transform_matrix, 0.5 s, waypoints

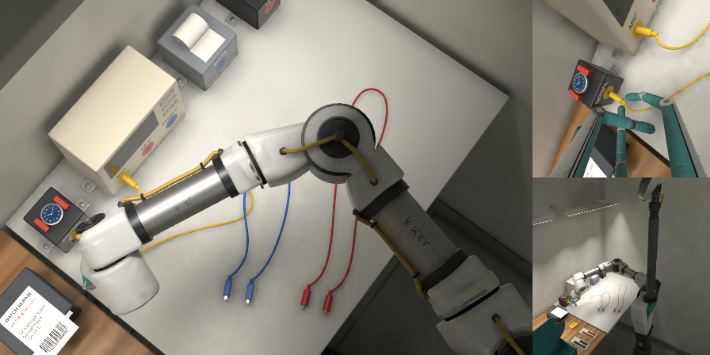R 705 -31 891, 51 -8 -85, -85 12 -52, 44, tips 0 54 154, 14 8 199, -13 8 199. Base. Camera 289 23 2263, 16 -23 -96, -82 -57 0
matrix: -0.146 -0.846 0.513 0.705 -0.989 0.124 -0.077 -0.031 0.002 -0.519 -0.855 0.891; gripper: 0.044; thumb: 0.000 0.054 0.154; index: 0.014 0.008 0.199; middle: -0.013 0.008 0.199
base: 0.000 0.000 0.000

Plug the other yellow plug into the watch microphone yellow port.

matrix: -0.055 -0.865 0.498 0.705 -0.998 0.048 -0.027 -0.031 0.000 -0.499 -0.867 0.888; thumb: 0.000 0.053 0.155; middle: -0.013 0.008 0.200
